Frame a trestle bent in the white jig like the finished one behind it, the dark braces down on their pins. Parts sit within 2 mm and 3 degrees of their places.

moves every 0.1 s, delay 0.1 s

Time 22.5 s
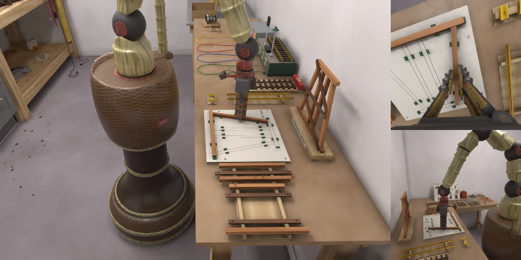C539 R545666477501600499524500597012e493507496

hold
hold
R499498500500500500510
R499498500500500500505
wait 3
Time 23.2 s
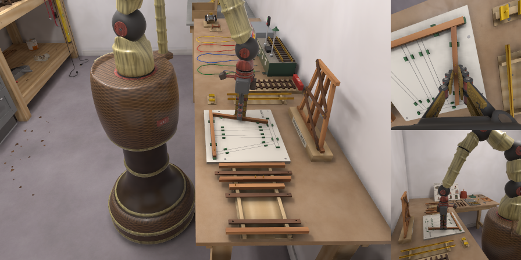C539 R545666477501600499524500597013e493507496

hold
hold
hold
R498493500
R498486500
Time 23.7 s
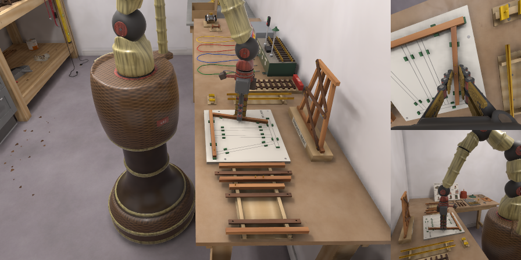C539 R545666477501600499524500597017e493507496

R499477496
R499473489500499500500
R500480475500497500500
R500492463501496500500
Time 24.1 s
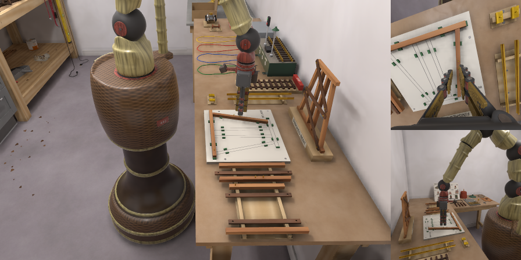C539 R545657473501600499523500597017e488502497

R502497453501495500500
R502499449500495500500
R501498449499495500500
R500498450499494500500
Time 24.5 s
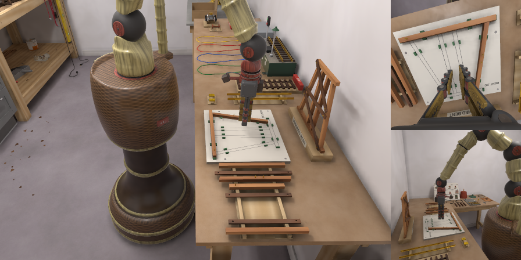C539 R546657453501600501516499599017e488504487

R500498450499494500500
R501499449499495500500
R502500448498495500500
R501501449499495500500
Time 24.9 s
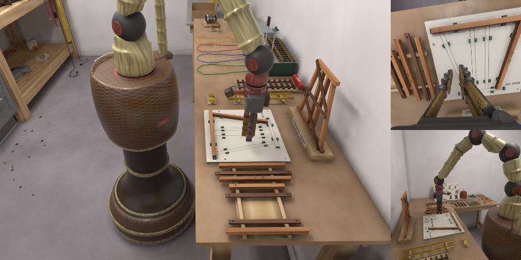C539 R547656430501600501508499600017e489509476

R500504454499495500500
R500506460499495500500
R500505474
R500502487
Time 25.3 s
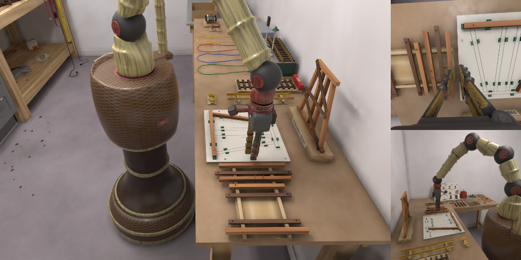C539 R547659411500600501500499600017e491516465

R499499496
R499499500
R499500500
hold
